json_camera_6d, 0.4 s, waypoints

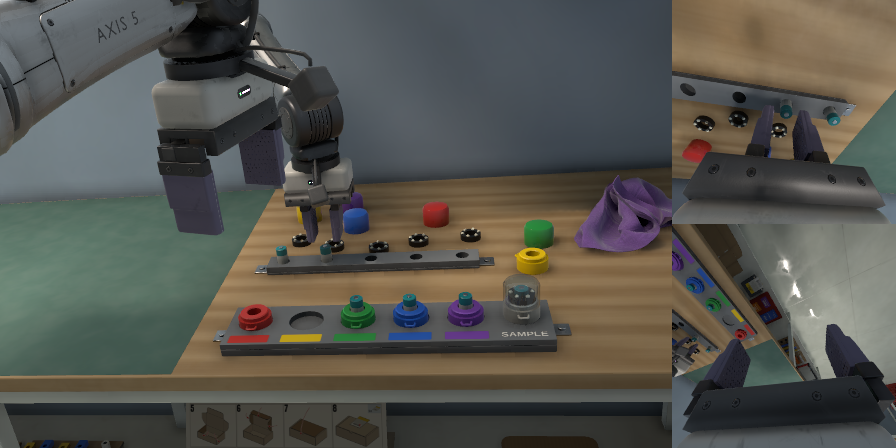R -86 -26 595, 11 91 41, -40 42 -81, 94. L -17 8 1053, 11 91 41, -98 4 18, 27. Base. Camera 500, -11 -91 -41
{"right": {"position": [-0.086, -0.026, 0.595], "rotation": [0.908, 0.074, -0.413, -0.404, 0.415, -0.815], "gripper": 0.094}, "left": {"position": [-0.017, 0.008, 1.053], "rotation": [-0.143, 0.419, -0.897, -0.983, 0.043, 0.177], "gripper": 0.027}, "base": [0.000, 0.000, 0.000]}

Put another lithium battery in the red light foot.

{"right": {"position": [-0.086, -0.026, 0.595], "rotation": [0.908, 0.074, -0.413, -0.405, 0.414, -0.815], "gripper": 0.094}, "left": {"position": [-0.017, 0.034, 1.069], "rotation": [-0.143, 0.420, -0.896, -0.983, 0.042, 0.176], "gripper": 0.027}, "base": [0.000, 0.000, 0.000]}
